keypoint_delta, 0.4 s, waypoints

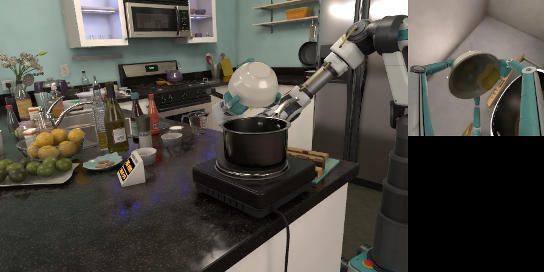R 120 86 728, 20 -40 -89, 9 91 -39, 107, tips 0 -59 198, 50 31 199, -52 34 199. Base. Camera 371, -2 28 96, 100 5 0

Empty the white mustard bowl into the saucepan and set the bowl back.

R500466501516589436494581524t500537495i453471490m548468490 B500500500
